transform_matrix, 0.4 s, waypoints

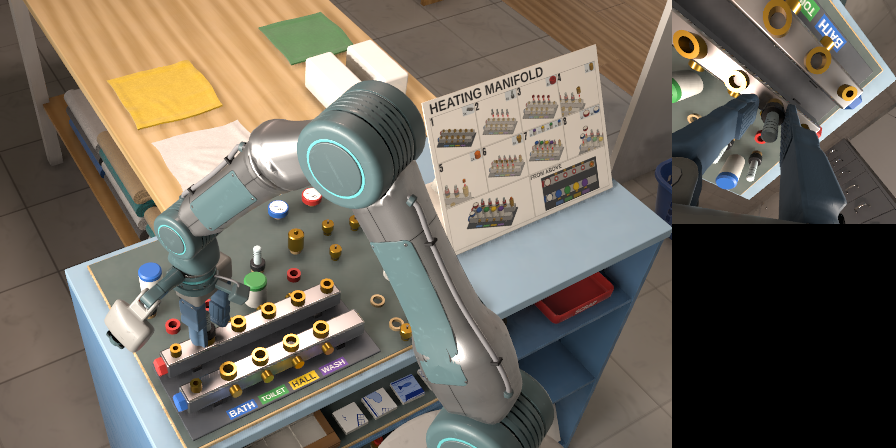R 466 203 82, 0 0 -100, -40 92 0, 32. Base. Camera -330 502 1172, 59 -40 -70, -52 -85 5
matrix: -0.916 -0.401 -0.002 0.466 -0.401 0.916 0.003 0.203 0.000 0.003 -1.000 0.082; gripper: 0.032
base: 0.000 0.000 0.000

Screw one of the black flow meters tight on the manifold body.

matrix: -0.271 -0.963 -0.004 0.458 -0.963 0.271 0.000 0.193 0.001 0.004 -1.000 0.082
